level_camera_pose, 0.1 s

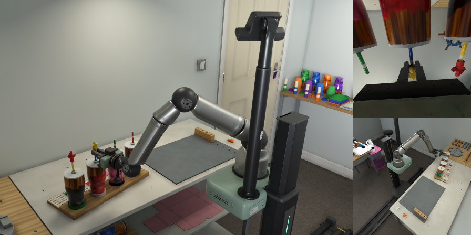R -345 738 1385, -79 0 61, -61 0 -79, 15. Base. Camera 986, 1 38 93, 100 -2 0
R414685596421500561439500421015 B500500500

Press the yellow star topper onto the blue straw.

R414684596421500561439500421014
